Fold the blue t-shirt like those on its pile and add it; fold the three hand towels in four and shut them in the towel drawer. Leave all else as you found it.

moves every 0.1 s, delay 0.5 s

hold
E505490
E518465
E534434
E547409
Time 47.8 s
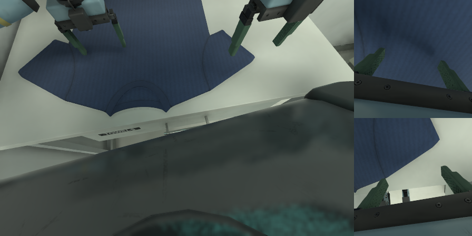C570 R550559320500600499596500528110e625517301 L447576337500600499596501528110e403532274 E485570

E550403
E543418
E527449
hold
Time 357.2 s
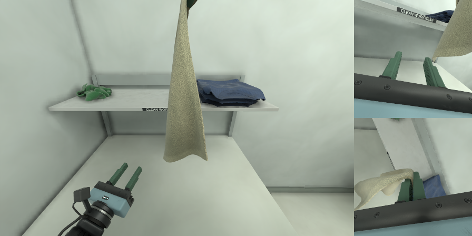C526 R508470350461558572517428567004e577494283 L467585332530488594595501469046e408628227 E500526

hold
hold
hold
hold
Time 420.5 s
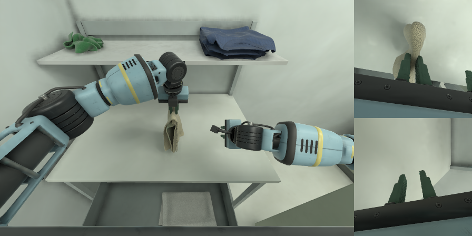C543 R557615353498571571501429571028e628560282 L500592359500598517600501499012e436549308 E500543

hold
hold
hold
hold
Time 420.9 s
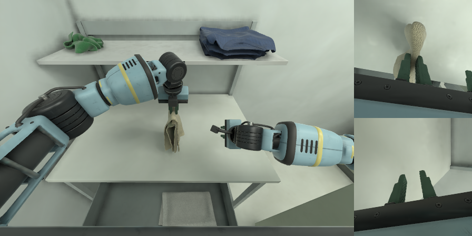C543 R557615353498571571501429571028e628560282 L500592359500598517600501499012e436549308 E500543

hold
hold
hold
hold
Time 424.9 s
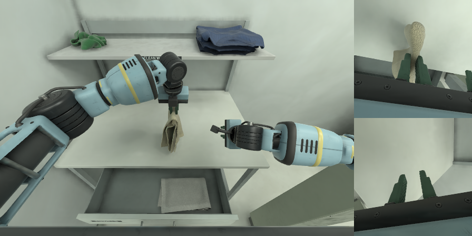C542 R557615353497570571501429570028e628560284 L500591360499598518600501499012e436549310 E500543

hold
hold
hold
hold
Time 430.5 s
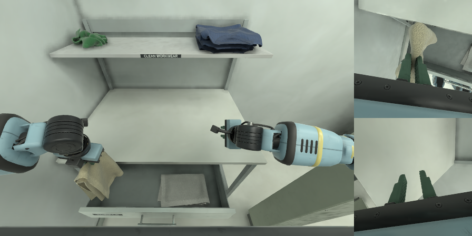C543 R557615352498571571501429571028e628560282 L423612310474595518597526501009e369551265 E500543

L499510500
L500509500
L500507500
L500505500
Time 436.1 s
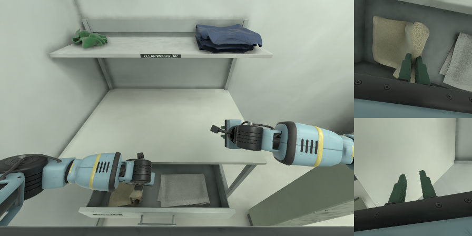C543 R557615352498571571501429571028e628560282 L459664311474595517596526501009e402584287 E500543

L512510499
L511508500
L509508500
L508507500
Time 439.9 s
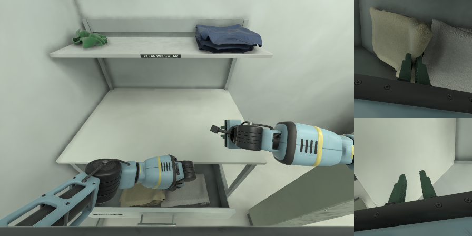C543 R557615353498571571501429571028e628560282 L483677312442582501582558501009e449597290 E500543

L503495500
L505493500
L507490500
L509485499
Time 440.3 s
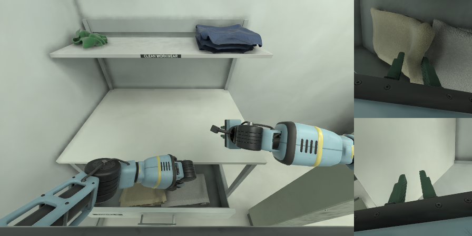C543 R557615353498571571501429571028e628560282 L483675312442582501582558501036e448596291 E500543

L510481499
L509477500e503488508
L508476500e503482511
L504483500e502486508
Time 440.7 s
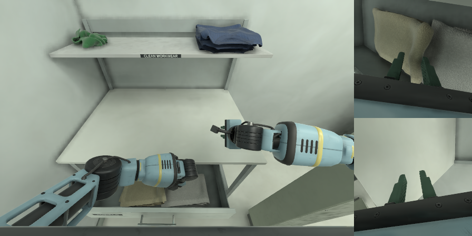C543 R557615352498571571501429571028e628560282 L484673312443582501582557501036e449595292 E500543

hold
hold
hold
L501496501501501498500
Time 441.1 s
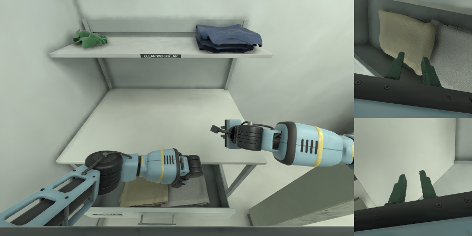C543 R557615353498571571501429571028e628560282 L489664312443582501582557501036e450591294 E500543

L501492501502501496500e492490507
L500488501503501494500e488484511
L500485501504501492500e482485509
L500482502505502490500
L499478503506502489500
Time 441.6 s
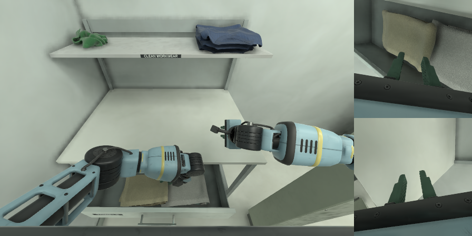C543 R557615353498571571501429571028e628560282 L489661312443582501582557501036e450588296 E500543

L498476502507502487500
L496474503507502487500
L494472506506502488500
L491472508505502490500
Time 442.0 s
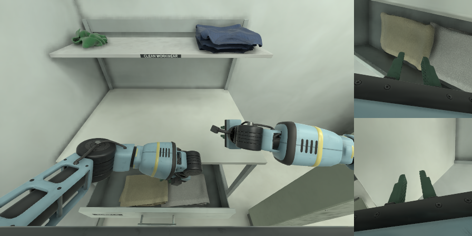C543 R557615353498571571501429571028e628560282 L489655312452587507588548503036e442581300 E500543

L487472512505502491500e469481500
L485472516505501492500
L482473519504501492500
L480475521504502492500
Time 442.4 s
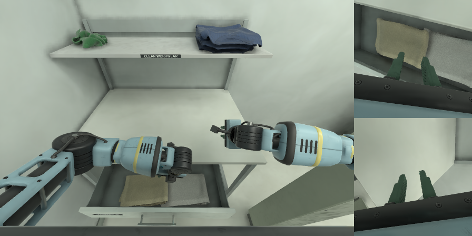C543 R557615353498571571501429571028e628560282 L488644314470594518595530504036e428576301 E500543

L479477522504501493500
L480479522503501494500e471492488
L482482520503501494500
L484486517503501495500
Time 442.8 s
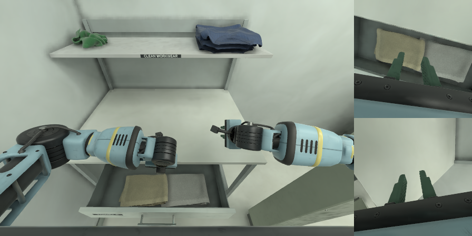C543 R557615353498571571501429571028e628560282 L483633319482595525598518503036e417570301 E500543

L487490513502501497500
L490492510501500498500
L495496506
hold
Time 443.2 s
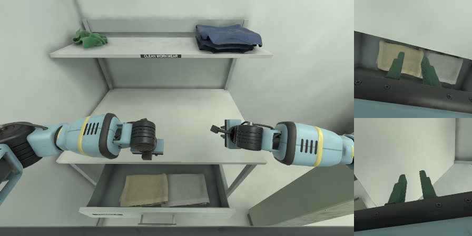C543 R557615353498571571501429571028e628560282 L474622328493595531600507502036e403564296 E500543

hold
hold
B501500500
B510502500
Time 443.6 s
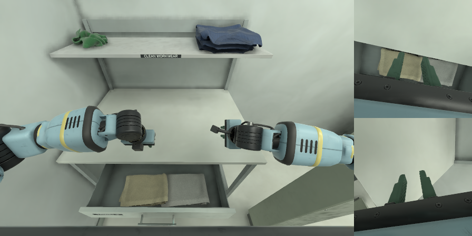C543 R557615353498571571501429571028e628560282 L468617335499594534600500501036e395562292 E500543

B524505501
B537508501
B544510501
B542509501
B531506500
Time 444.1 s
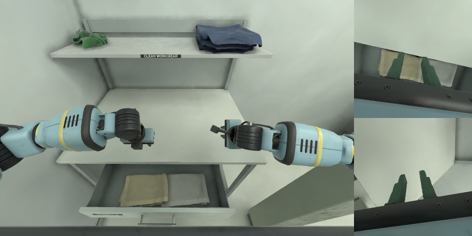C543 R557615353498571571501429571028e628560282 L468617335499594534600501501036e395562292 E500543

B515503500
hold
hold
hold
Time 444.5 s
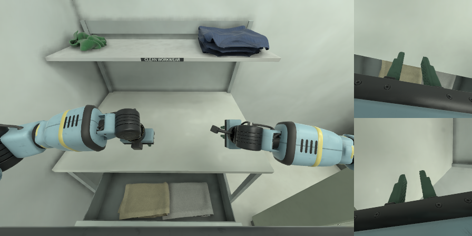C543 R557615352498571570501430571028e627560283 L468617334499594534600501501036e395562294 E500543

hold
hold
hold
hold
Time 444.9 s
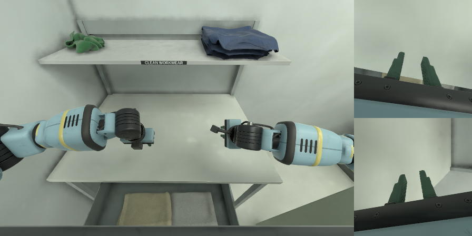C543 R557615353498571571501429571028e628560282 L468617335499594534600501501036e395562292 E500543

hold
hold
L498497502500501501500
L495492503501502502503
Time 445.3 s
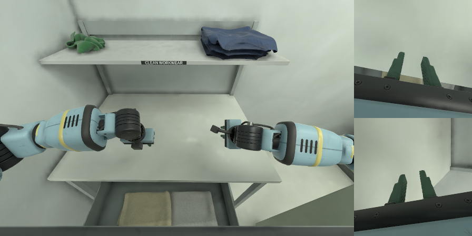C543 R557615353498571571501429571028e628560282 L468617335499594534600501501036e395562292 E500543

L493489504502504503500
L491487505502505504500
L489484506501505505500
L488481508502506506504
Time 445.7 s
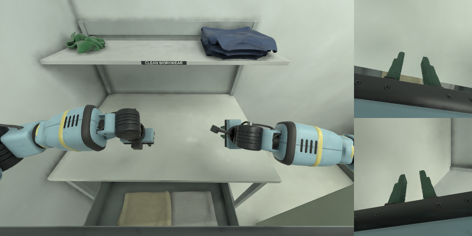C543 R557615353498571571501429571028e628560282 L468617335499594534600501501036e395561292 E500543

L486479509503507506500
L484478510503508507503
L482476512503508508500
L481474513503509508503
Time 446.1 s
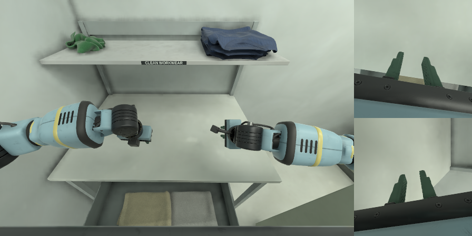C543 R557615353498571571501429571028e628560282 L465612337496593536600506495039e394558292 E500543

L479472515503510509500e491480494
L478472516504510510503
L477471517504511510500
L476471518504512510504
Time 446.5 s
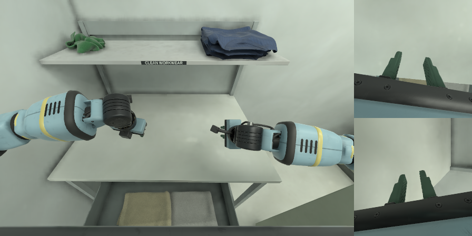C543 R557615353498571571501429571028e628560282 L458602341491591541597516484046e391552291 E500543

L475470520504512510500
L474470521504512511504
L473471521505512511500
L473472522505512511504
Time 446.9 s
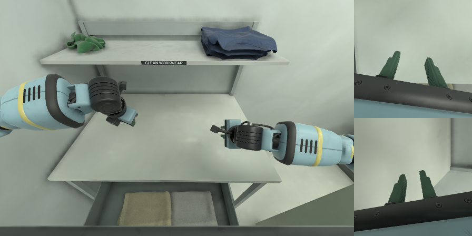C543 R557615353498571571501429571028e628560282 L450592347486588546592529472052e388546289 E500543

L472473523504511511500e493488491
L473474524504511510504
L473475524504511510500
L472477524504510510503
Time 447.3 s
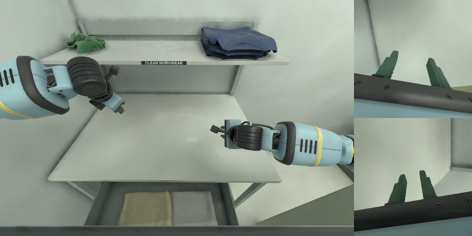C543 R557615353498571571501429571028e628560282 L439578356482582554579544458060e384540285 E500543

L473476525504509509500
L474478525504509508504
L475480524504510508500
L475481523504509508503
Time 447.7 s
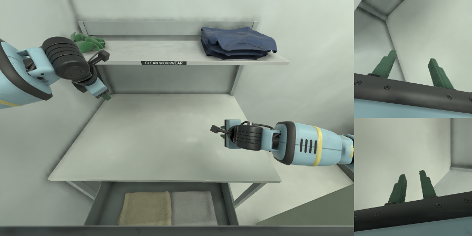C543 R557615353498571571501429571028e628560282 L425565367480575563561560448068e380535280 E500543

L476482523503508508500
L478484522503508508500
L480486521503507507500
L481488519503506506504e503494502
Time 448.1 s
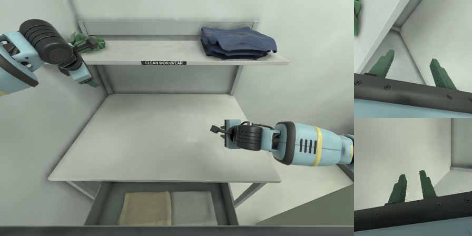C543 R557615353498571571501429571028e628560282 L413555378480569570544570444075e379533279 E500543

L483490518503506505500
L484490516502506505500
L486492513502505504500
L489494511502503503500
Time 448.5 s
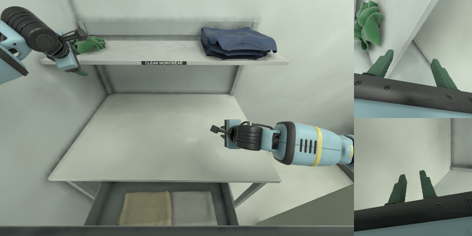C543 R557615353498571571501429571028e628560282 L402548388482563575527577442078e380532280 E500543

L492496509501503503500
L494496507501502502503
L496498504501501501500
hold
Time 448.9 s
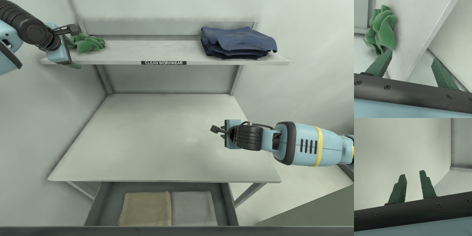C543 R557615353498571571501429571028e628560282 L396543395484560578517580442082e382530281 E500543

hold
hold
hold
hold
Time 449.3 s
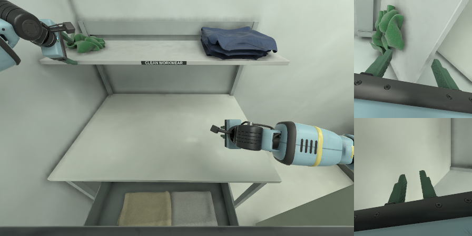C543 R557615353498571571501429571028e628560282 L391541399485558580511582444085e383530282 E500543

L500499500499501502500
L501497500499502504497
L502495500499503505500
L502495500499504506500
L502494500498504507500
L502493500498505508497
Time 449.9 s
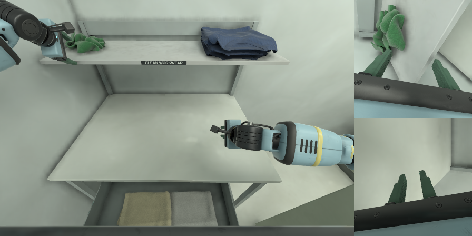C543 R557615353498571571501429571028e628560282 L391541399485558580509582443085e383530283 E500543

L502492501498506510500
L502492501498507511500
L503492500497507512500
L504493500497508513496
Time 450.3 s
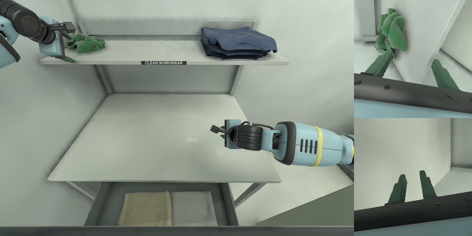C543 R557615353498571571501429571028e628560282 L392539399485558580500581442082e384529283 E500543

L504494501497509514500
L504496501497509514500
L505496502497509515500
L505496503497509515497
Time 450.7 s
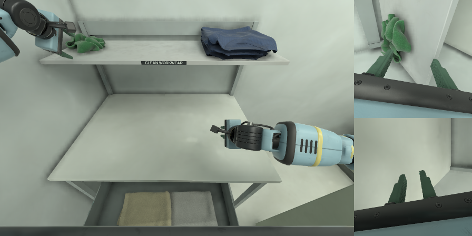C543 R557615353498571571501429571028e628560282 L393536400483558580482578440079e386527284 E500543

L505496504496509515500
L505497504496509516500
L506497505497510516500e507493503
L505498506497510515500
